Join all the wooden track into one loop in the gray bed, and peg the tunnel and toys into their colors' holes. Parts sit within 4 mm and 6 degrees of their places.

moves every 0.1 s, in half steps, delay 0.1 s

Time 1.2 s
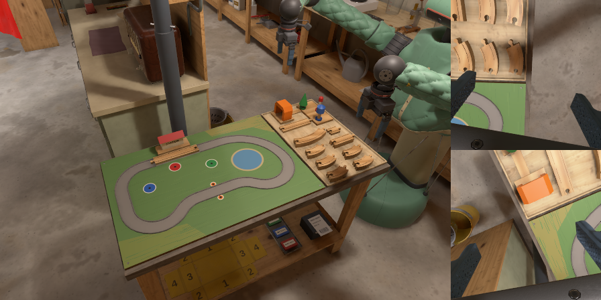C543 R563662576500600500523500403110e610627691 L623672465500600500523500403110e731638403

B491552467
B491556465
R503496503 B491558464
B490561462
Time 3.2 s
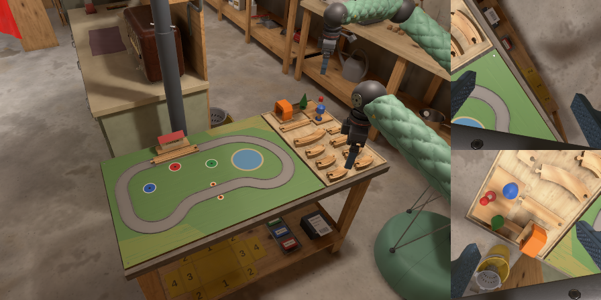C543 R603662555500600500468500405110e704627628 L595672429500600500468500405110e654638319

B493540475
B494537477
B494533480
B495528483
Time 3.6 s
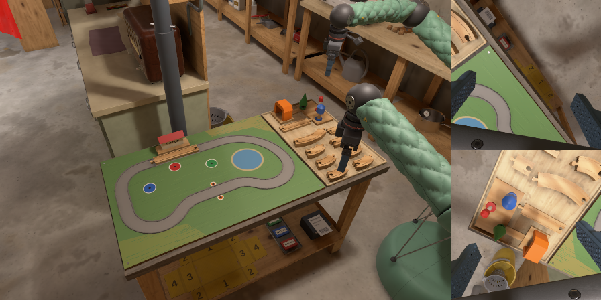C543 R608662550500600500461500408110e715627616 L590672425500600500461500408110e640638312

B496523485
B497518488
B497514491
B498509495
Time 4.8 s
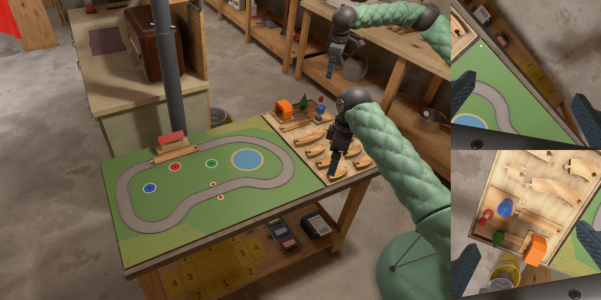C543 R608662545500600500455500411110e719627602 L582672422500600500455500411110e625638304

B507527490
B509530489
B509534487
B510537485
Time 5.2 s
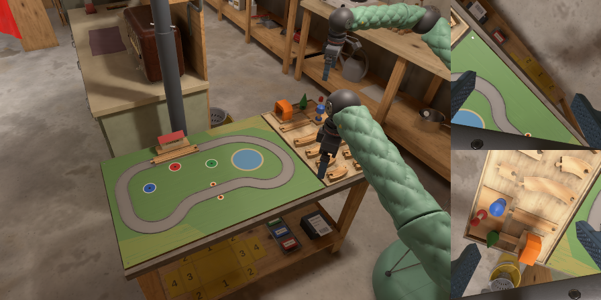C543 R603662541500600500452500412110e717627595 L574672418500600500452500412110e613638300

B511540484
B512544483
B512546483
B513548482
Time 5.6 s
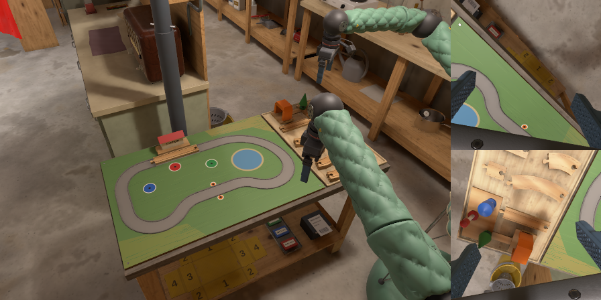C543 R597662535500600500448500415110e713627584 L561672414500600500448500415110e596638294

B514550480
B514553479
B515555479
B516557478
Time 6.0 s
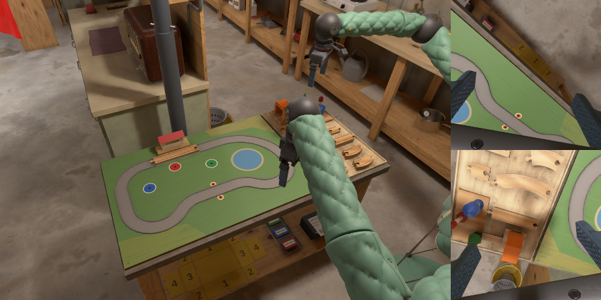C543 R588662529500600500443500418110e707627571 L545672410500600500443500418110e573638288

B517559477
B517561476
B517562476
B517564475
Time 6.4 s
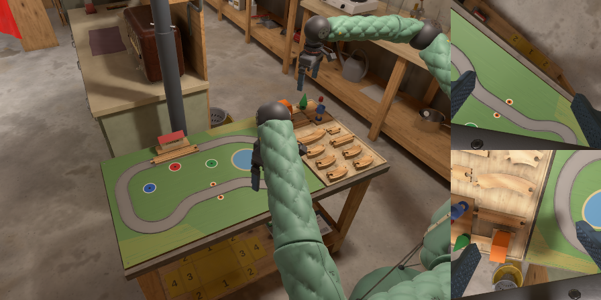C543 R577662521500600500437500422110e699627556 L526672406500600500438500422110e546638283

B517563476
B518565475
B518565474
B519567474
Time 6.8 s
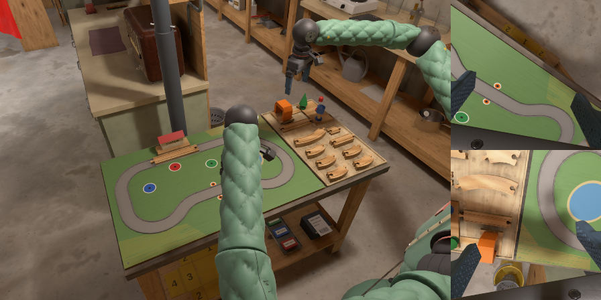C543 R565662514500600500432500427110e689627540 L506672403500600500432500427110e516638279

B518565475
B519567474
B519567474
B518565475
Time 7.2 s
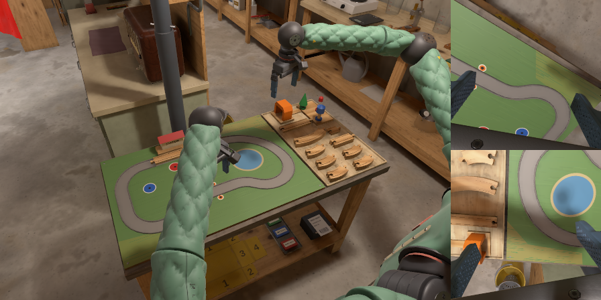C543 R552662508500600500426500433110e677627524 L484672402500600500426500432110e485638277

B518566474
B518564475
B518563475
B517562476
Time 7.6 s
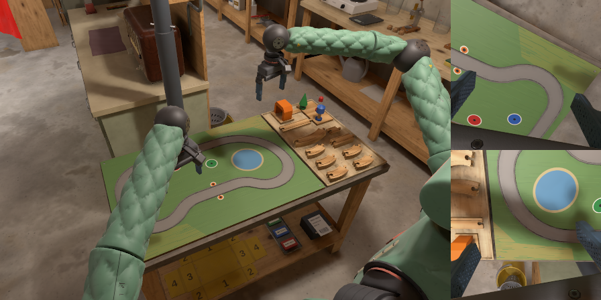C543 R538662503500600500421500438110e665627509 L463672402500600500422500438110e454638278

B516561476
B516559477
B516556478
B515554479
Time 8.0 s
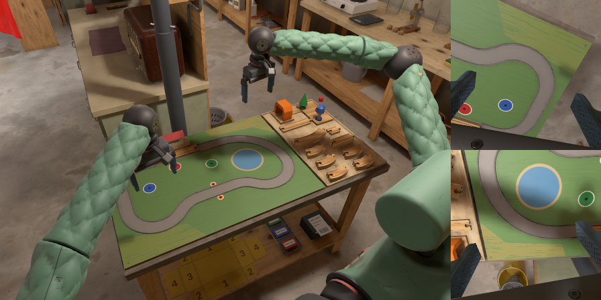C543 R526662499500600500417500444110e652627496 L443672404500600500417500444110e425638281

B514553480
B514551481
B513547482
B512544482
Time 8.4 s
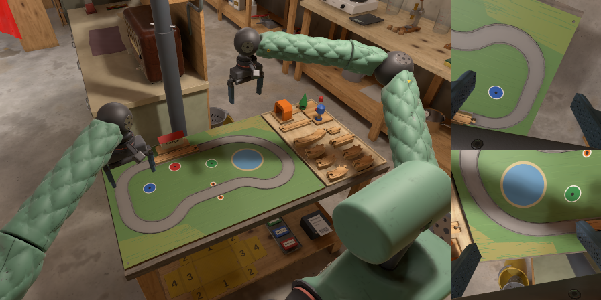C543 R514662497500600500414500449110e640627486 L426672406500600500414500449110e401638285

B511542483
B511540485
B510536486
B509533487
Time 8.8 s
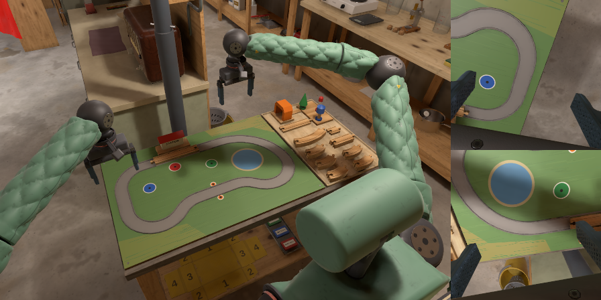C543 R506662495500600500412500453110e631627478 L413672409500600500412500453110e381638289

B508530488
B507527490
B506523491
B505520492
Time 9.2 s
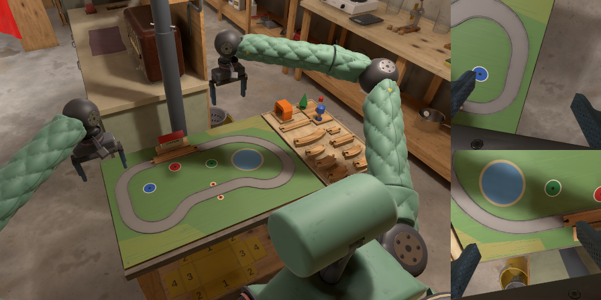C543 R499662494500600500410500456110e623627473 L404672412500600500410500456110e367638293

B504516494
B503512495
B502508497
B501505498
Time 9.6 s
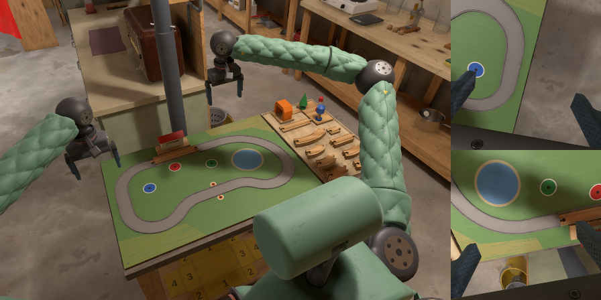C543 R496662494500600500409500458110e620627470 L400672413500600500409500458110e360638295

hold
hold
hold
hold
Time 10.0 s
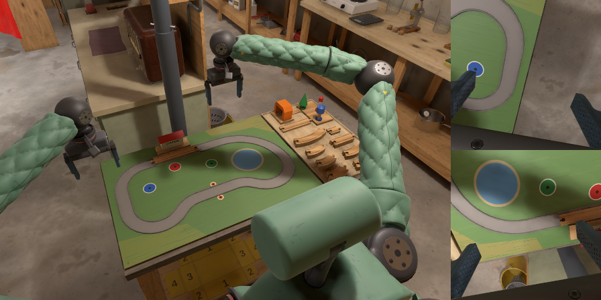C543 R496662494500600500409500458110e619627469 L399672413500600500409500458110e359638295

R499498498499500502500
R498498493497500503500
R495498490496502507500
R489500486493504510500e494508505
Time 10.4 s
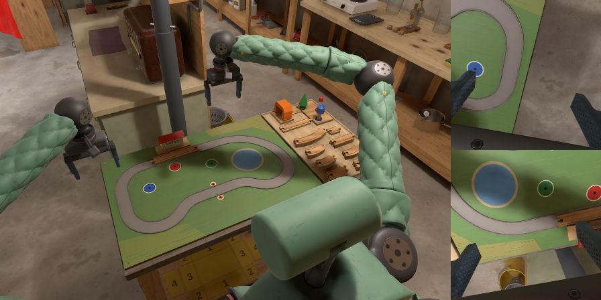C543 R495662493499600498409498458110e619628470 L399672413500600500409500458110e359638295

R486500483490504514500e495506503
R481496480487504515500e496510505
R478494477486504519500e496514507
R472494473483506522500e500514506
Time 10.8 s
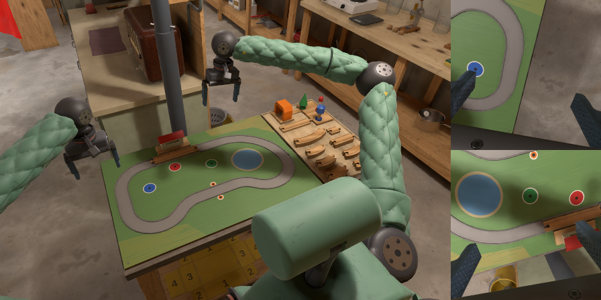C543 R491662490488599491409486462110e620628470 L399672413500600500409500458110e359638295

R471492471481508523500e500516506
R468484468478510525500e502516507
R465478465473514528500e504518507
R463472464470516531500e504520507
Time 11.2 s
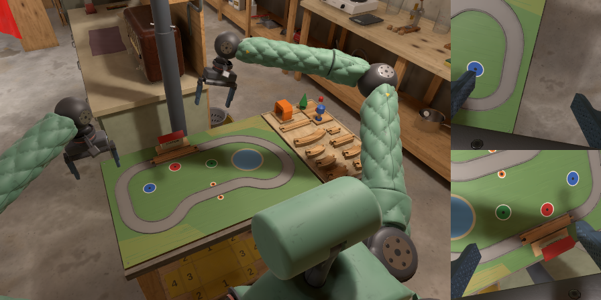C543 R484660483470593478411465471110e622630470 L399672413500600500409500458110e359638295

R462468466468516532500e504522507
R462460468466518532500e504522507
R461450470461520532500e506524508
R462440474457524533500e510524507
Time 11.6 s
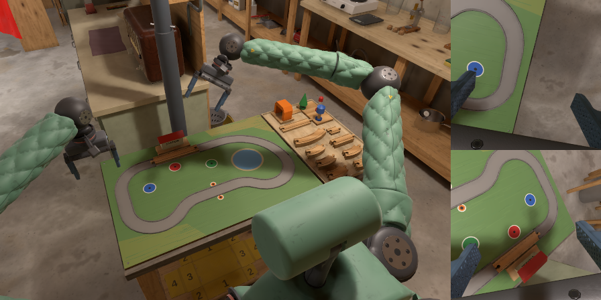C543 R475653476447576463420441494110e626633470 L399672413500600500409500458110e359638295

R466434482455526533500e513524506
R469426491451528533500e513526506
R474420503449530533500e515530506
R479416515445532532500e515530506
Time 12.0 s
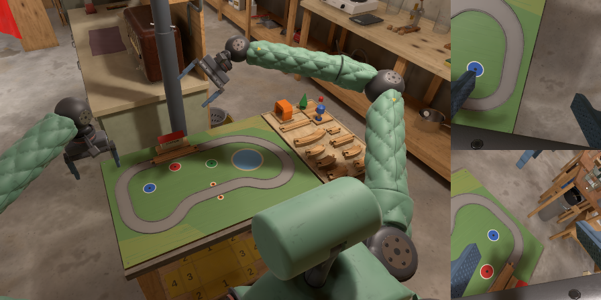C543 R467639474424546455438428532110e630636471 L399672413500600500409500458110e359638295

R484416527441534531500e515530506
R492418541438536528500e515530506
R500420556434538526500e517530505
R509428569432538526500e517532505
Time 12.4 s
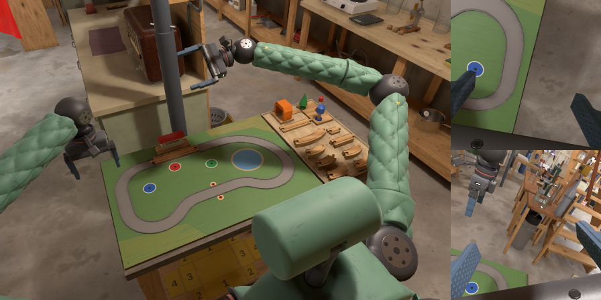C543 R463622481407510465466442574110e635640471 L399672413500600500409500458110e359638295

R517442582431540523500e517534505
R527456593427540520500e520532504
R537470603424540517500
R547486608423540515500
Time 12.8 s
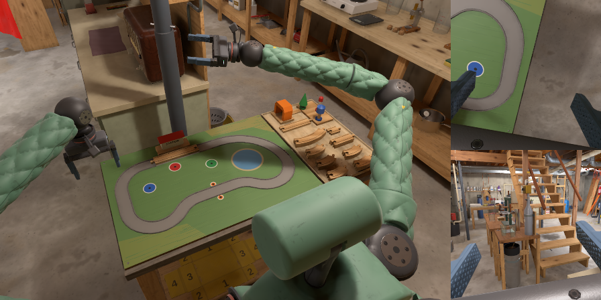C543 R467611499401483496498486599110e641645470 L399672413500600500409500458110e359638295

R557502611421542514500
R566518609421542512500e523530499
R575536607419540512500e526530497
R585552600418540509500e529526494
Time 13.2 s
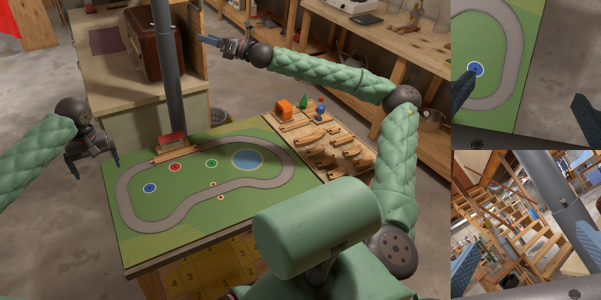C543 R480613523408484536526544586110e648649469 L399672413500600500409500458110e359638295

R593564588418542509500
R601578576416542509500
R600584557421540508500
R604592543421540506500e528516490
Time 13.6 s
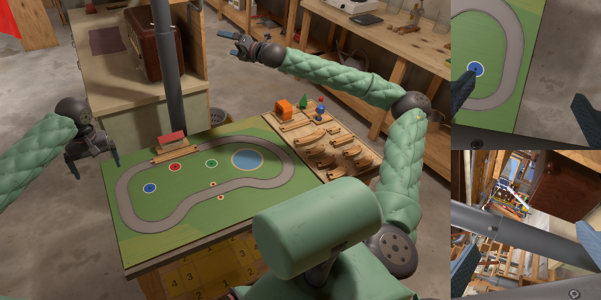C543 R499628541424509564539585535110e656654466 L399672413500600500409500458110e359638295

R603596524422540502500e528518490
R605598506425538499500e528522490
R607594492430538496500
R611590483433536493500
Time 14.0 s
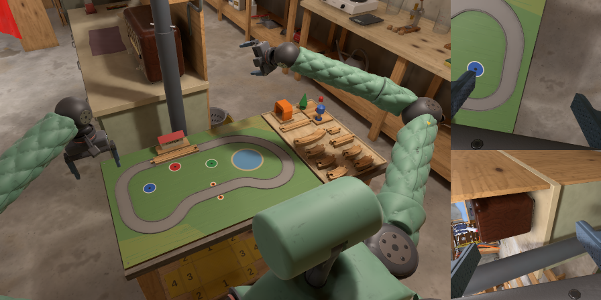C543 R521650545443546568539588473110e665658462 L399672413500600500409500458110e359638295

R622582475439534486500
R639576474445532480500e541502473
R653564476453526476500e548500466
R666554482460520474500e554498460
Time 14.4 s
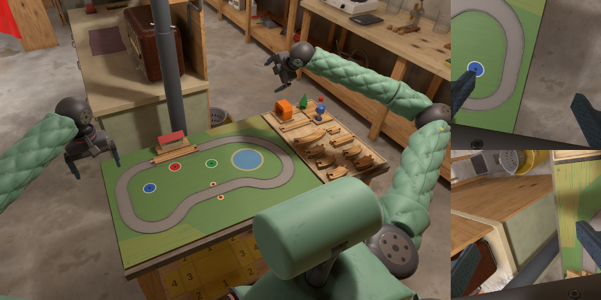C543 R549668540465577553534563431110e674660456 L400672413500600500409500458110e359638295

R669546485466514473500e554502458
R658538486472510475500e550502458
R650534486476506476500e542504462
R636528484479502479500e540504462
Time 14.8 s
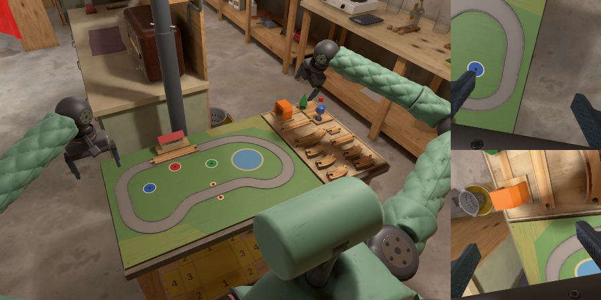C543 R583678536485593535535538414110e688660446 L400672413500600500409500458110e359638295

R624526482480500484500e535508466
R616524480481498486500e532510468
R602524478483498489500e527510472
R592522477482498491500e524510474
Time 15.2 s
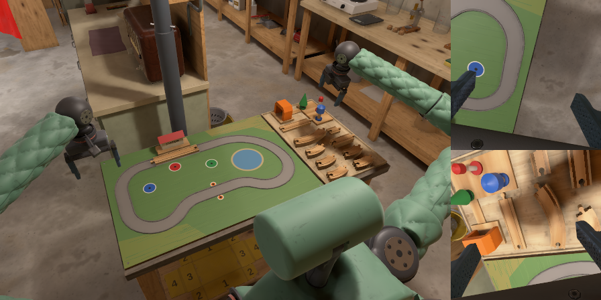C543 R609684532495598520539521410110e698663436 L400672413500600500409500458110e359638295

R580520476483498493500e518510480
R569518477485498495500e515512484
R561516476487498496500e516510482
R548512479488496497500e510506488
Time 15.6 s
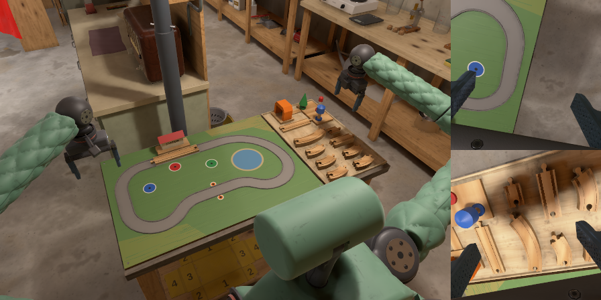C543 R626689528499600508541508409110e704666429 L400672413500600500409500458110e359638295

R539508482490498497500e507504492
R532508484492498498500e503504497
R522504488494498498500e503504497
R513502491e500500500
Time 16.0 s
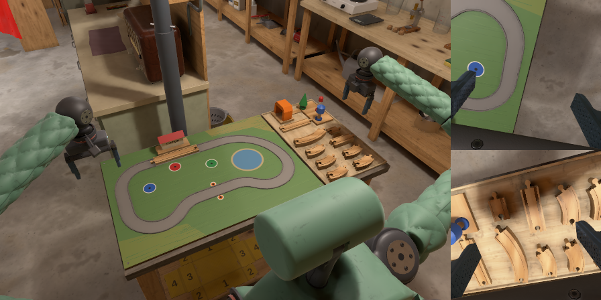C543 R634692524500600501543501410110e707668425 L400672413500600500409500458110e359638295

R506498495498500499500
R501496496
hold
hold
hold
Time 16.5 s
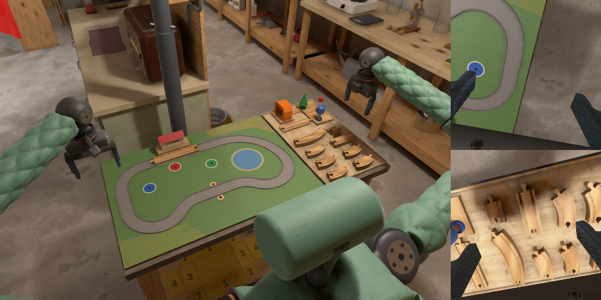C543 R635693524500600500543500410110e707669425 L400672413500600500409500458110e359638295

hold
hold
R497494495
R497492495
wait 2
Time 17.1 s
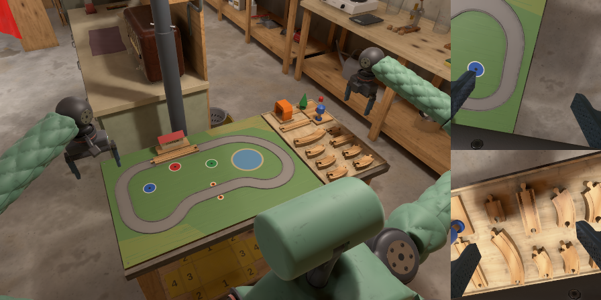C543 R635692523500600500543500410110e707669425 L400672413500600500409500458110e359638295

hold
R499500498 L499494498
R499508498 L499486498
R499524496 L499470498
R499540496 L499454496
